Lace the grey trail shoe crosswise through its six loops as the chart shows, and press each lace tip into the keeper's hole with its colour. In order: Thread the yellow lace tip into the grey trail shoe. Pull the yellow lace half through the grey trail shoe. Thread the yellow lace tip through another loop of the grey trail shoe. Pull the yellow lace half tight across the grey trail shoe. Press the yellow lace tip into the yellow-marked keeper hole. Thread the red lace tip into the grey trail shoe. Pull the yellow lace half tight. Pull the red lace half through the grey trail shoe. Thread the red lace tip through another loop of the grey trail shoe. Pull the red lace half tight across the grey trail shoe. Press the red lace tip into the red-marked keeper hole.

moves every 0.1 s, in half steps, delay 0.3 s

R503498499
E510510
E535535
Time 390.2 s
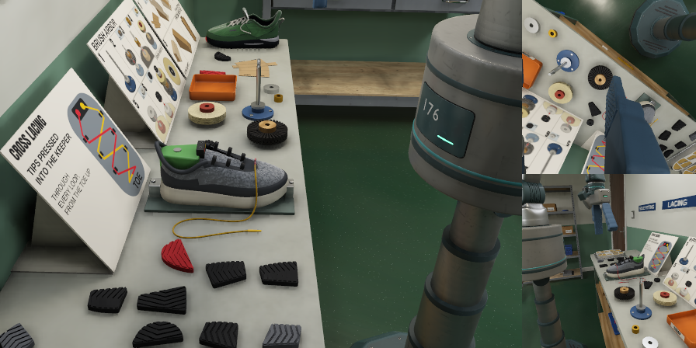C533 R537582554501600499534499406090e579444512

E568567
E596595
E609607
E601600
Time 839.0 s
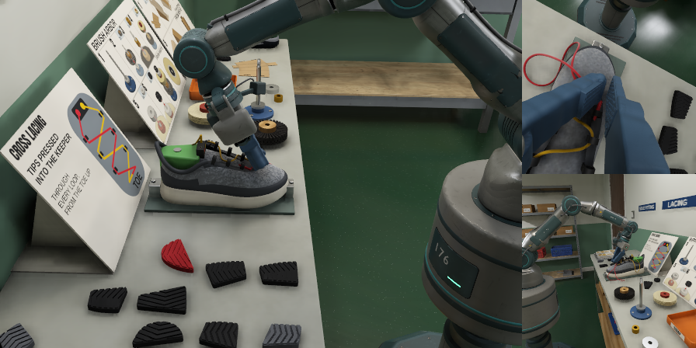C533 R507641474544589495512488401006e566546476

R498498500505506522500
hold
R500498500500500502500
hold
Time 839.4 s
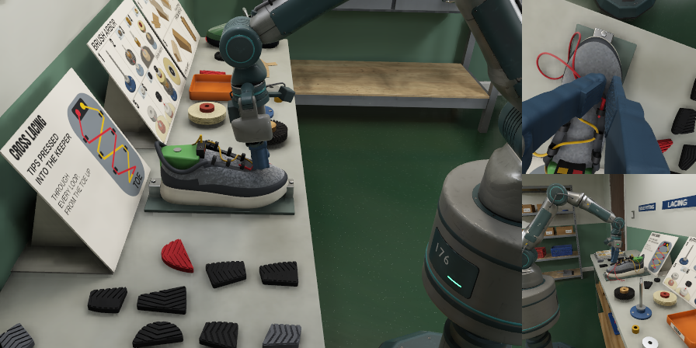C533 R506641474514599499501499400006e581532474

hold
hold
R502502500
R500506500
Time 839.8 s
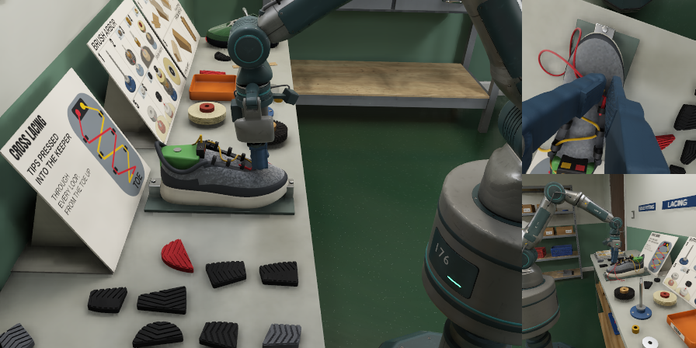C533 R506641474510599500500500400006e583531474

R500506500
R500504500
R498504500500500504500
R496502500500500510500
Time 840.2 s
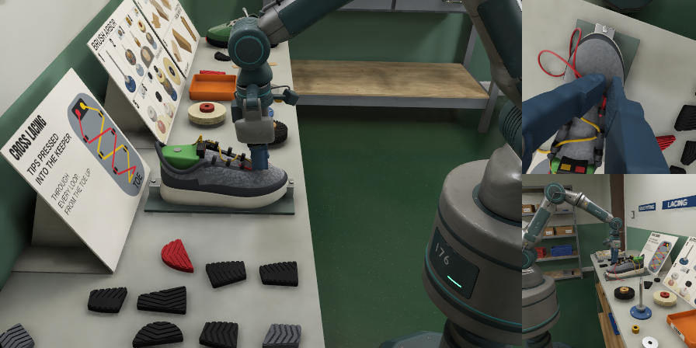C533 R506642474510599500500500400006e582532474

R494498500500500518500
R490496500500500524500
R490494500500500528500
R492492500500500528500
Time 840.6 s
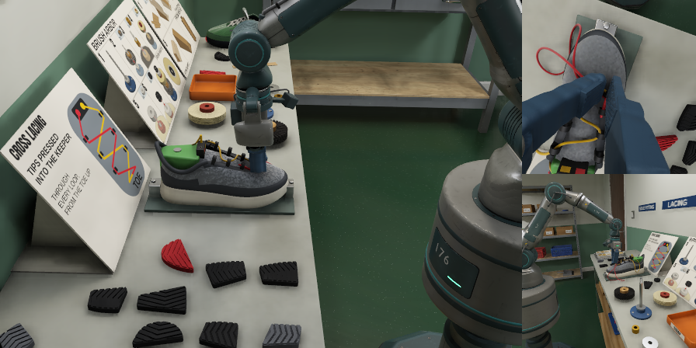C533 R505644475508600500500500400006e583531474

R494492500500500528500
R496494502500500526500
R498494502502500518500
hold
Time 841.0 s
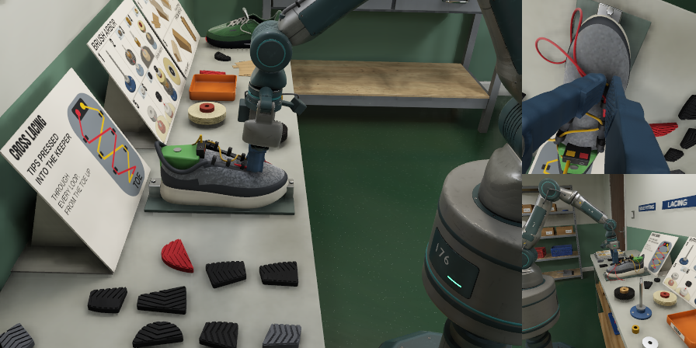C533 R503643475489599500500500400006e590527474

hold
hold
hold
hold
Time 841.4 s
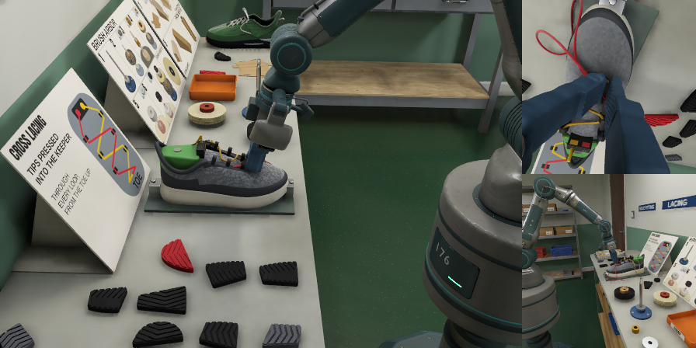C533 R502643475476597500500500400006e594524474

hold
R502496502500500500500
hold
hold
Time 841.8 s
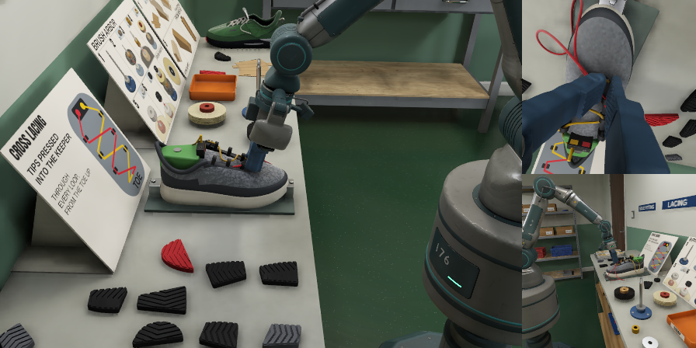C533 R502643475476597500500500400006e595524474

hold
hold
hold
hold
